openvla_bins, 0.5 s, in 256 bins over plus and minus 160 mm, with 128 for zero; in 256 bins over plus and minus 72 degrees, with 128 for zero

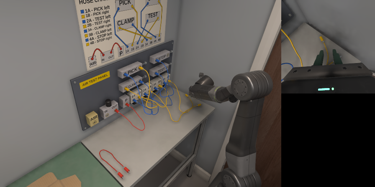R 360 12 1262, 3 30 95, 100 3 -4, 30. Base. Camera 804, 0 -82 -57

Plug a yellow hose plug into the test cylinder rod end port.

148 141 115 127 173 159 70 128 128 128
